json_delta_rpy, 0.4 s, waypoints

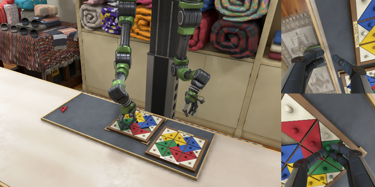R 581 75 946, 5 -4 -100, 71 -70 6, 8, tips 0 -13 145, 12 15 147, -12 8 145. L 351 372 996, 0 0 -100, 93 -36 0, 20, tips 0 19 145, 12 -18 146, -12 -18 146. Base. Camera 1616 678 1809, -79 -40 -48, -46 89 3

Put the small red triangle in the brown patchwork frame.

{"right": {"position": {"x": 14.4, "y": -48.9, "z": 30.0}, "rotation": {"roll": -9.5, "pitch": -11.9, "yaw": 20.4}, "grip": 0.16, "thumb": {"thumb_x": 0.0, "thumb_y": -6.3, "thumb_z": 0.8}, "index": {"index_x": 0.0, "index_y": 4.0, "index_z": -1.0}, "middle": {"middle_x": 0.0, "middle_y": 9.0, "middle_z": 1.0}}, "left": {"position": {"x": 0.4, "y": 0.1, "z": 0.0}, "rotation": {"roll": 0.1, "pitch": 0.0, "yaw": 0.0}, "thumb": {"thumb_x": 0.0, "thumb_y": 0.4, "thumb_z": -0.1}, "index": {"index_x": 0.0, "index_y": -0.1, "index_z": -0.1}, "middle": {"middle_x": 0.0, "middle_y": 0.7, "middle_z": -0.1}}, "base": {"forward": -0.5, "left": -0.1, "turn_left": 0.0}}
